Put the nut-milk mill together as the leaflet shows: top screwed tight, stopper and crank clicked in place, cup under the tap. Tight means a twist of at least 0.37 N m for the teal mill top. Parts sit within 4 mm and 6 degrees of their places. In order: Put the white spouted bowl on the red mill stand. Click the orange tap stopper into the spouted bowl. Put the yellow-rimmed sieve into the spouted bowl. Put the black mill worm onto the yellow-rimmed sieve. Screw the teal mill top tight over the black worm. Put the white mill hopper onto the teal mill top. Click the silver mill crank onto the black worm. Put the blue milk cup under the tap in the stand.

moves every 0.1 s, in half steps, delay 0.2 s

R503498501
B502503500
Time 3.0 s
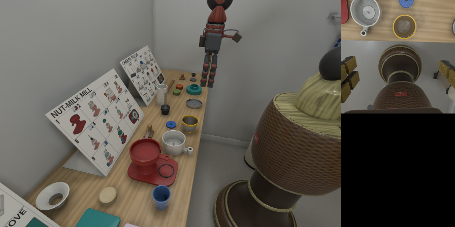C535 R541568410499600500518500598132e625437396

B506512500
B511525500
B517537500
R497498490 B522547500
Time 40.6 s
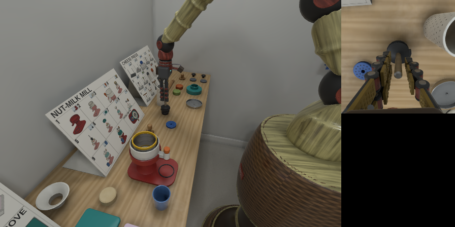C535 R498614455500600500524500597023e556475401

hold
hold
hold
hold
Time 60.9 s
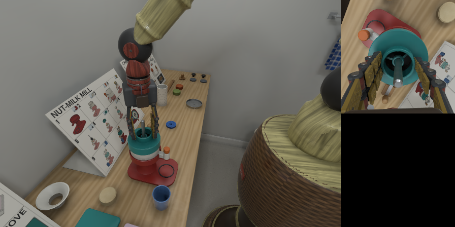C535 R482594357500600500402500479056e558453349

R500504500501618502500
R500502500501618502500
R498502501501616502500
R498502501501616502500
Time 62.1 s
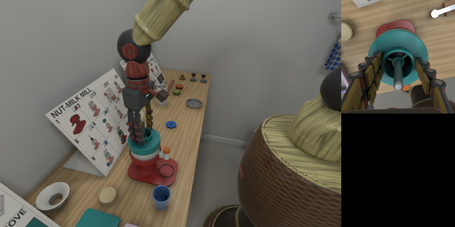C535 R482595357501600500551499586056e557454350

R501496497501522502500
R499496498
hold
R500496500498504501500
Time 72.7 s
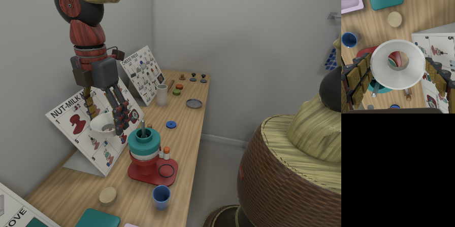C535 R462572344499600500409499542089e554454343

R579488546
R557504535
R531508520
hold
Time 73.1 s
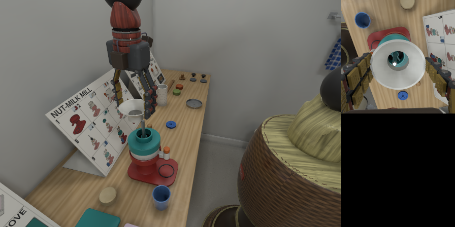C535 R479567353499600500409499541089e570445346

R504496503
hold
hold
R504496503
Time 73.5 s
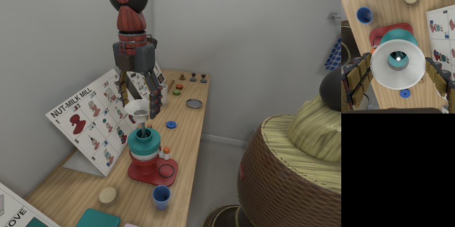C535 R481568355500600501409500541089e571444347

R504496503
R502496504
hold
R504496503
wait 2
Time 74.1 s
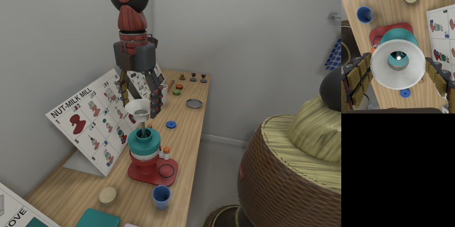C535 R482567355500600501409500541089e572444347

R505508509
R508522514
R507534512
R503540505
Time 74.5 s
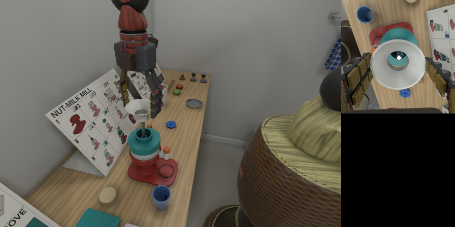C535 R482567355500600501409500541089e572444347

R503554501
R503566501
R504562503
R504552503
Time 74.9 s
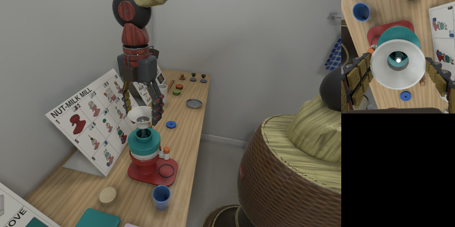C535 R482577357501600501409500541089e567447348

R504532503
R503516501
R503504501
hold
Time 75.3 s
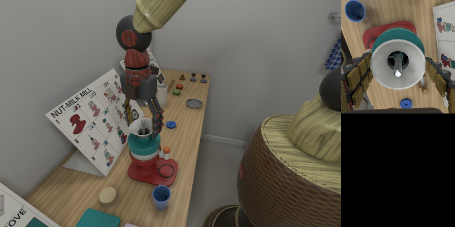C535 R482589357500600501409500541089e562451349

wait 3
R503498501
hold
hold
R503498501498500501516
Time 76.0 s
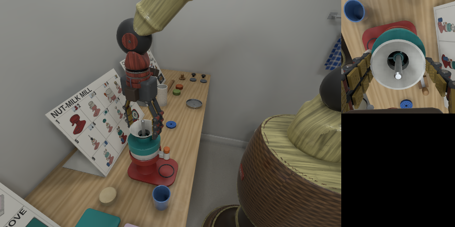C535 R482589357500600501409500541089e561451349

hold
hold
hold
hold
R501496502
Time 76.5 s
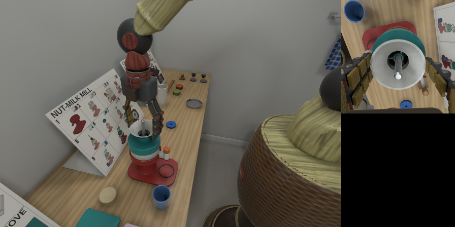C535 R482589357500600500409500541089e562451349

hold
hold
hold
R503474501
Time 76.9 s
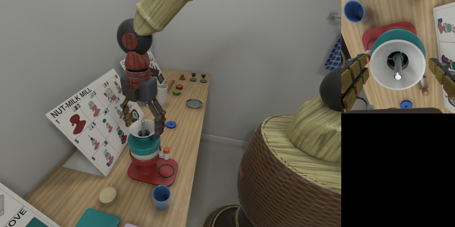C535 R482590357500600500409500541105e561451349

R505450504
R512434523500496500500
R524442549500494500477
R529474575500492500500
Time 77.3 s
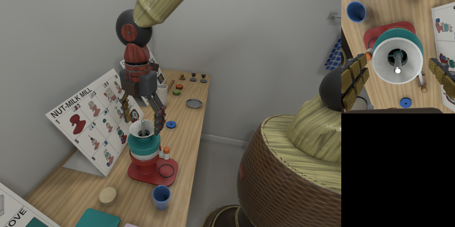C535 R483584357500600500409500541105e564450349

R531510592500490500460
R524546592499488498460
R510566583502490499460
R496582568502490499460
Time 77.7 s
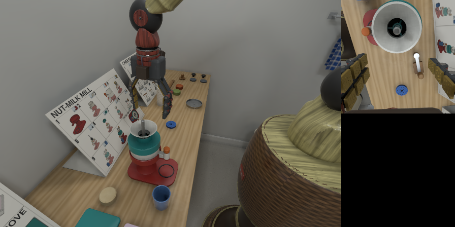C535 R488581372500600500406500535101e569447353

R483588557502488499460
R475594547500488500461
R471594543501488502500
R471594543502490504500
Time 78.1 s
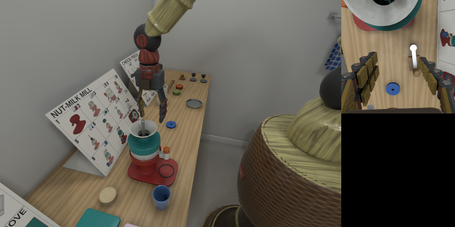C535 R486598386501600499404501527067e560455362

R470590541502490504500
R477574533501492502500
R483552523501494502500
R490526512
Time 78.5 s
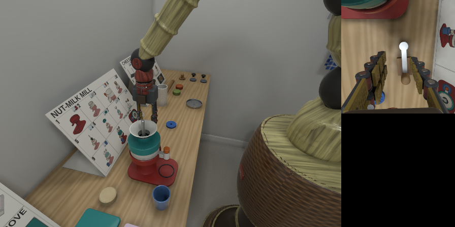C535 R480617395501600499402501520042e547468370

hold
hold
hold
hold
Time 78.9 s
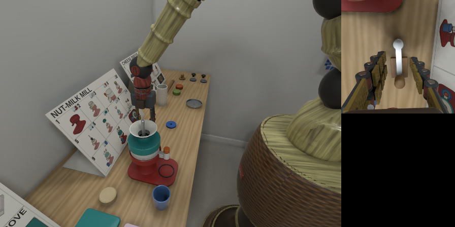C535 R478622397500600500402500518042e543474373

hold
R501498497
R500498496
hold
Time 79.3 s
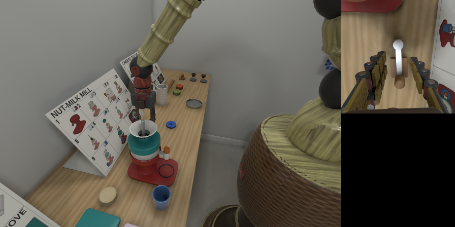C535 R478622397500600500402500518042e543474373

hold
hold
R500514491
R499536480
R498556474
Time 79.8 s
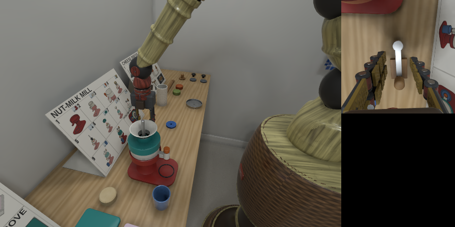C535 R478622396500600500402500518042e543474372

R495560478500500500487
R499548485
R502528495501500502468
R502508499
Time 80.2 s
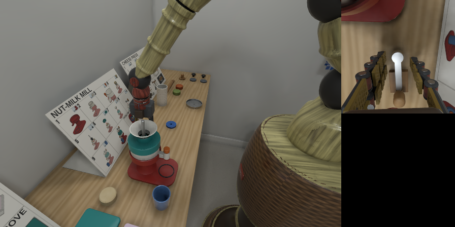C535 R477632392501600500402501518042e538480372

R504502500
hold
hold
hold
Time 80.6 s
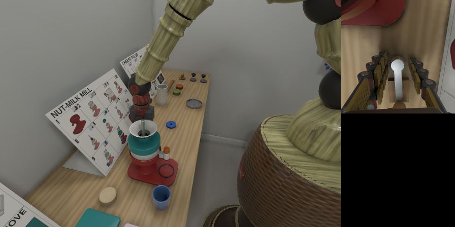C535 R477637391500600500402500518034e536483372

hold
hold
hold
hold
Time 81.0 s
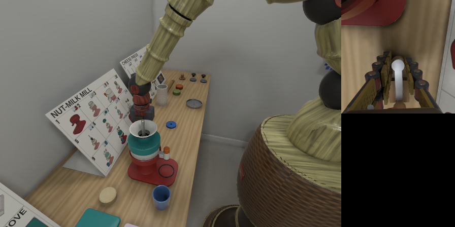C535 R477637391500600500402500518022e536483372

hold
hold
R503496501
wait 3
R502474499
R504450498
R504418498
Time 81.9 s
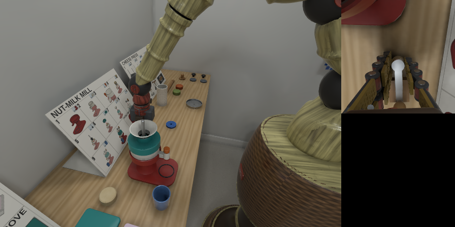C535 R477637392500600500402500518022e536483372

R509400495500502500500
R510388493
R511388487499502498500
R511390483501502497500
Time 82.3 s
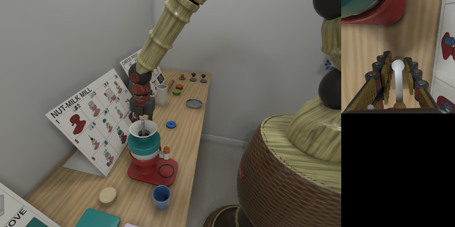C535 R477623391499600500402499519022e542473369

R509390479501504497500
R510394472
R511394465499502498500
R510398454499502498500
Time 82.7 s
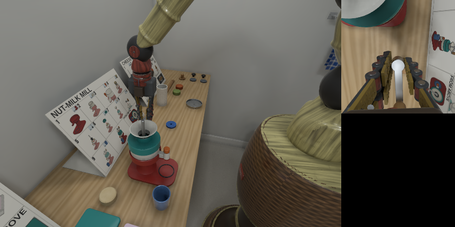C535 R479601388499600501402499521022e553460364

R508404446
R504414432499502498500
R505428420499504498500
R506452409
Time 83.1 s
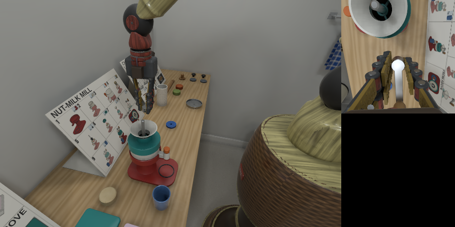C535 R481581379499600501402499522022e564450357

R504474405
R504496418
R503508442498502501500
R503508471
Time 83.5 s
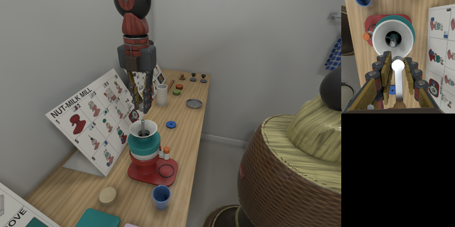C535 R481571361500600501403500524022e570446350

hold
hold
R504496503
hold
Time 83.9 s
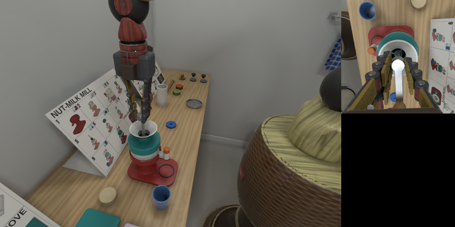C535 R481573353500600500403500525022e570446347

Re481496499
hold
hold
R507502512
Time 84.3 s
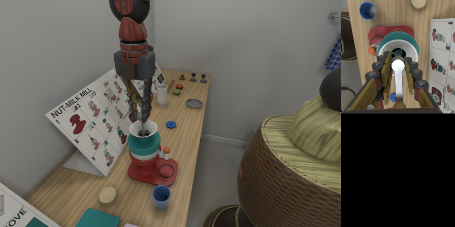C535 R482572353500600500403500525022e569445347

R510510522
R508520519
R505526509
R501524502502500499500
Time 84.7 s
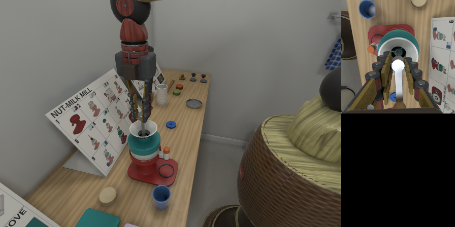C535 R482574355500600500403500525022e569445348

R500518500
R503508501
hold
hold
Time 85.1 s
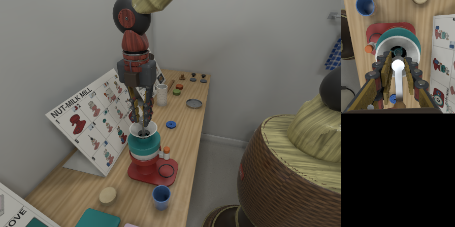C535 R482579356501600500403500525022e566447348

hold
R503514501
R503522501
R504524500
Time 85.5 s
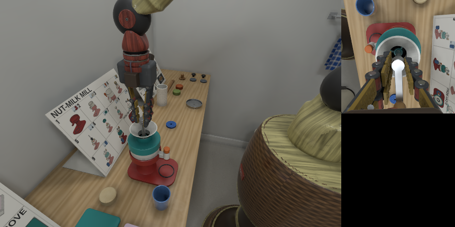C535 R482579356500600500403500525022e566447348

R504520500
R504508500
R504496500
R504490500
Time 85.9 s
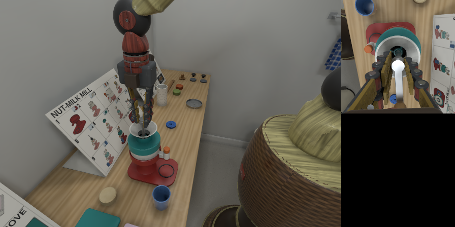C535 R482579356500600501403500525022e565448348

R504486500
R504492500
R503500501
hold
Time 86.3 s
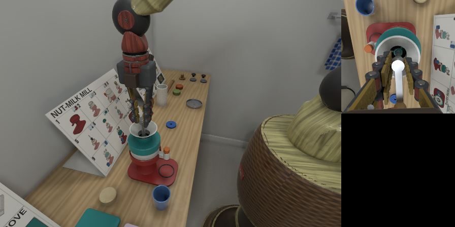C535 R482579356501600501403501525022e566447348

hold
R503498501
hold
R503498501498500501515
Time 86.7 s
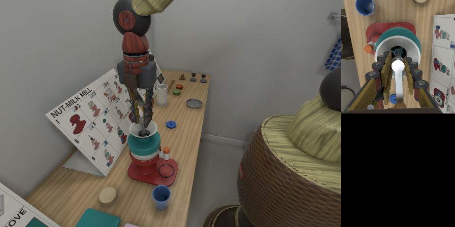C535 R482579356500600501403500525022e566447348

hold
R503496501
hold
hold
hold
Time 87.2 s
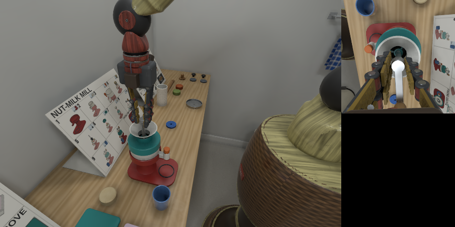C535 R482579356500600500403500525025e566447348

hold
hold
hold
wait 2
R504496503
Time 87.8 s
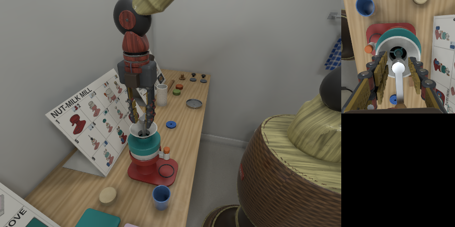C535 R482579356500600500403500525037e566447348

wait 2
R502498504
hold
R504494503
R503472501
R504452495500504500504
R512452464496516502500
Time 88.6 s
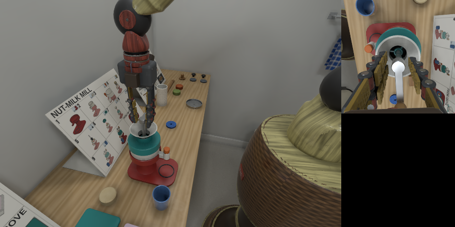C535 R482579356500600500403500525037e566447348

R524472430493528504520
R533500410490536503500
R535526409488538504533
R537550417489538506500
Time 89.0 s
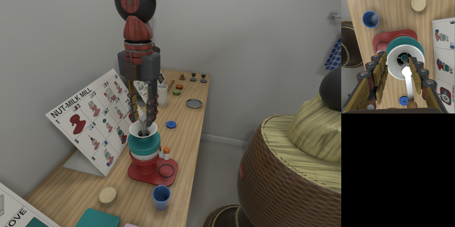C535 R485572347498600497407499537042e572444346

R538564430488538507524
R541576444488538507500
R540584456489538508500
R540592469491538509500
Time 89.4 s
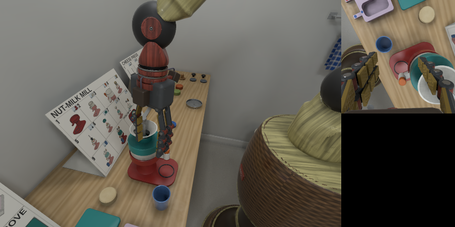C535 R492582331493599491421500561076e576443341

R539596479491538509500
R535598488491538509500
R531594495491536509500e454540490
R528578501493528508500e463538495
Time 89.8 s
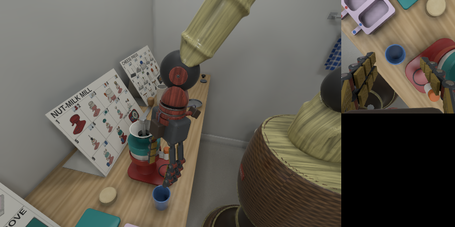C535 R499601324484598489440500580078e572448339

R521556505497520506500
R512528505498512505500
R506506503
hold
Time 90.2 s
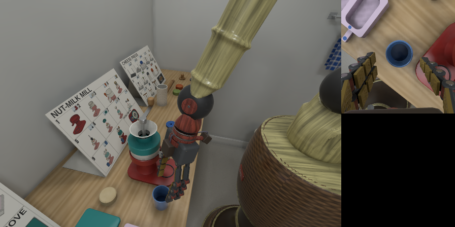C535 R504616324478597489456500590078e566455338

hold
hold
hold
R495516498
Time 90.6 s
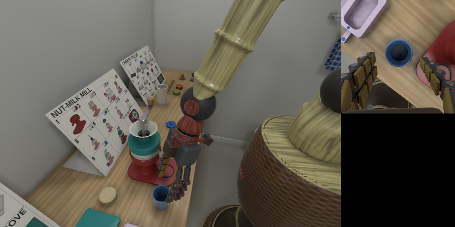C535 R504617325477597489457500590078e567456338

R487536498
R482552496
R484552495500500500484
R491540496
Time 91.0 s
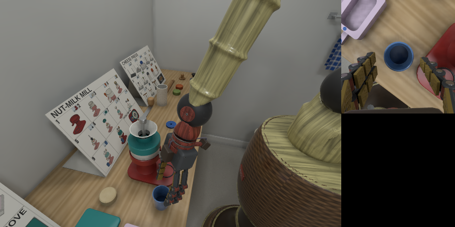C535 R502622324477597489457500590078e564459337

R497524499498500501465
R498508501499500503500
R501502502
hold
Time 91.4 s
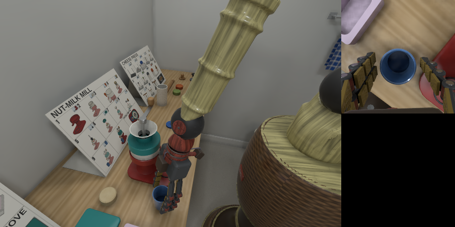C535 R500630323477597489457501590077e560468337

hold
hold
hold
hold
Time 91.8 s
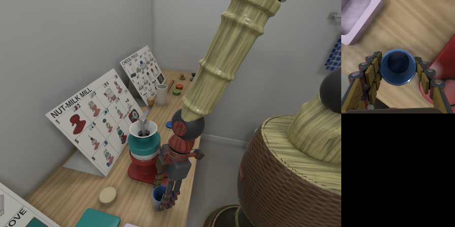C535 R500630323477597489457500590055e560469337

hold
R501474502500502500500
R498450501500506500500
R486422496500514500500
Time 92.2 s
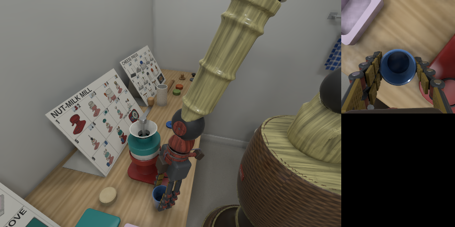C535 R500630323477597489457500590054e560469337

R482412492501522497500
R481404490502526499500e499424485
R488402490502528499500e537436489
R513408502501530502500
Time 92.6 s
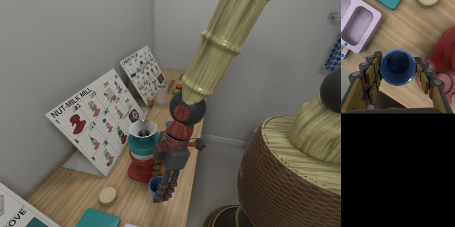C535 R497615322476597491467500594054e559456335

R552436517500530500500
R575488535500530500500
R574528549502530499500
R563560559502530499500
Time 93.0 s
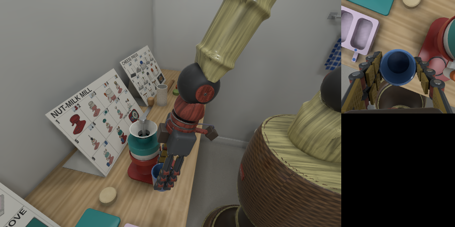C535 R502600322474596496486500599054e570444335

R551570566502530499500
R541570573500530500500
R531566579501530502500
R516556573503526501500e503562523
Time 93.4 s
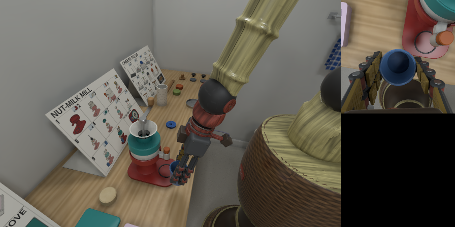C535 R514613334475597501507500600054e574449338

R504542559503520501500
R496522536503512501500
R498506517
hold
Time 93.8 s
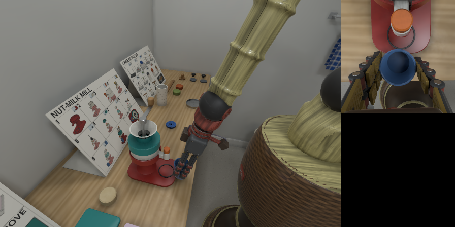C535 R516625347475597505524501597054e575461343

hold
hold
hold
hold
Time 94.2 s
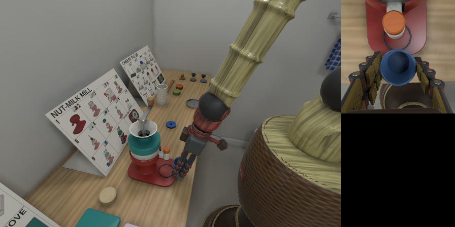C535 R516625348475597507524500597054e576463344

R498498501
hold
hold
hold
